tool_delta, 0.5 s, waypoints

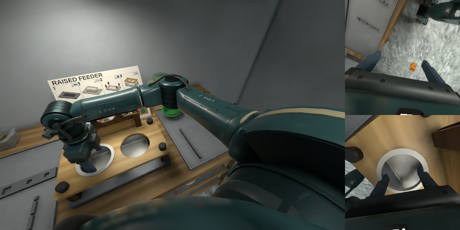R -280 422 235, 1 100 0, -19 0 98, 76. L -455 258 -158, -1 100 1, 73 1 -69, 110. Base. Head -36 42. Camera 534, 0 67 74, 100 0 0

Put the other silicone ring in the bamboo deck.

R477507451501500504496 L500500500 B500500500
